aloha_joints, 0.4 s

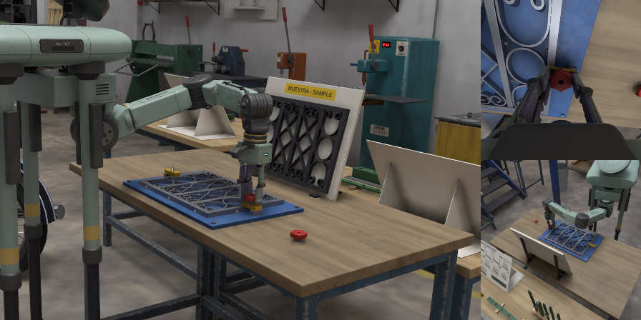R joints 14 107 87 104 -108 -89 -112, 409 -449 904, 0 1 -100, -10 -99 -1, 38. Torso joints 619. Base. Camera -885 -1420 1359, 77 60 -22, 63 -78 4
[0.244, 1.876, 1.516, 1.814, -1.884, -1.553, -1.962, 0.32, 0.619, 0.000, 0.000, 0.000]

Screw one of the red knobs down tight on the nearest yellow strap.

[0.253, 1.796, 1.457, 1.816, -1.818, -1.630, -1.124, 0.00, 0.619, 0.000, 0.000, 0.000]
